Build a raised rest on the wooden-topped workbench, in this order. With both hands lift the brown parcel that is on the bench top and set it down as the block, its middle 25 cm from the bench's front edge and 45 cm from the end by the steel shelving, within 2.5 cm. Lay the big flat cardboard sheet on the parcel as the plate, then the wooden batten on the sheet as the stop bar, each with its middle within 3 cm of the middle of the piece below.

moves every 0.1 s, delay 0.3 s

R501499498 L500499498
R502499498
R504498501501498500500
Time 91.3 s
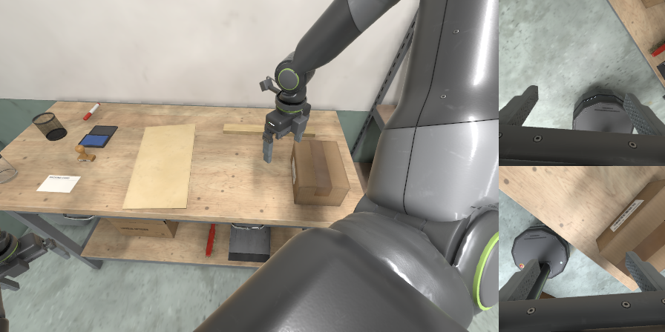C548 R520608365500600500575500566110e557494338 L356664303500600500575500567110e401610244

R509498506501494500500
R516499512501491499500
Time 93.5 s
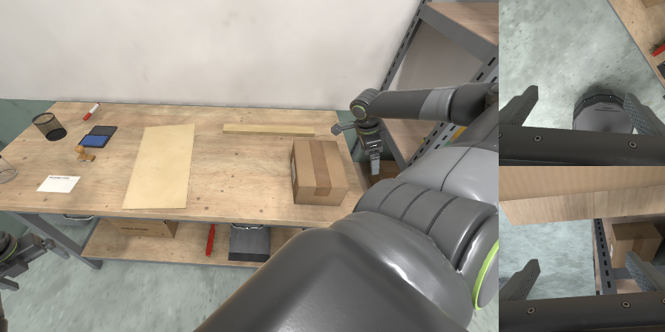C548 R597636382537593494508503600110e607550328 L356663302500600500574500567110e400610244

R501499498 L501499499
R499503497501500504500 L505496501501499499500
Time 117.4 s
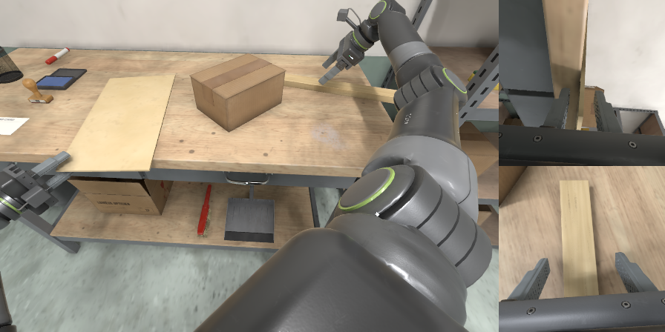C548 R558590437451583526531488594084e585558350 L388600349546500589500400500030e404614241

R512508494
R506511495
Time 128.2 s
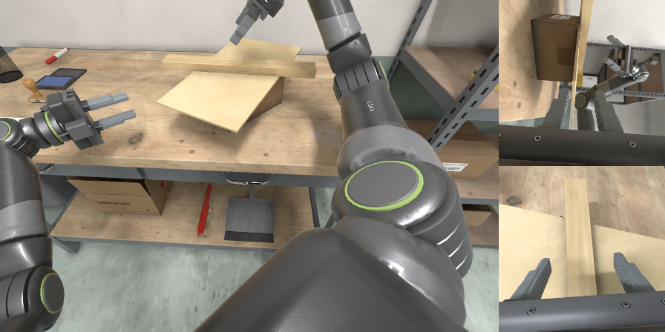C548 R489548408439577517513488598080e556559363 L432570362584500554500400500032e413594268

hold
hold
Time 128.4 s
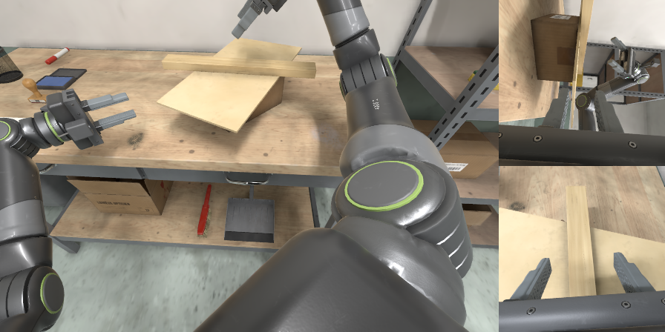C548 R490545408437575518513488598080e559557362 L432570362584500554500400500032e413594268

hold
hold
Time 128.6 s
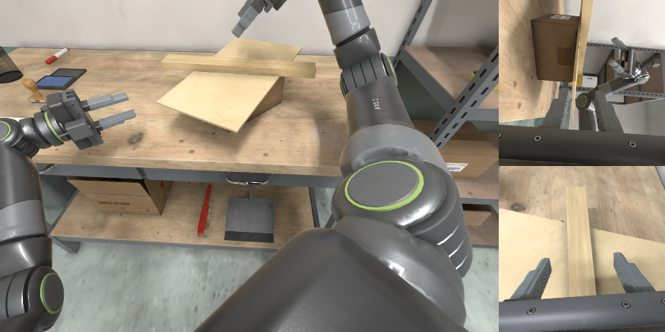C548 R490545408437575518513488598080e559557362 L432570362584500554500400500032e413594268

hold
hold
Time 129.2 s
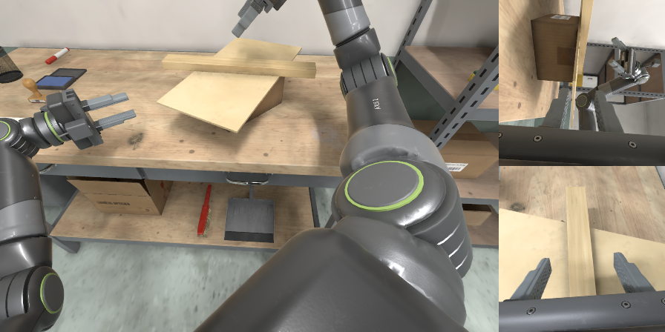C548 R490545408437575518513488598080e559557362 L432570362584500554500400500032e413594268

hold
hold
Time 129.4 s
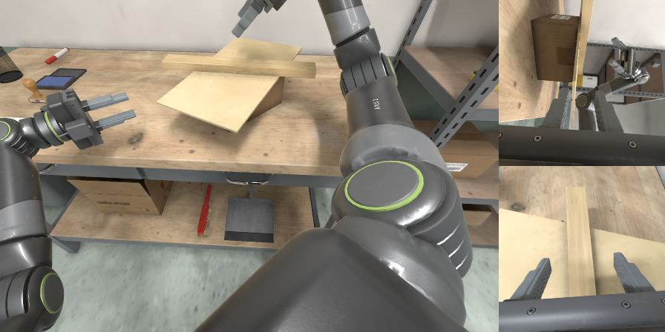C548 R490545408437575518513488598080e559557362 L432570362584500554500400500032e413594268

done
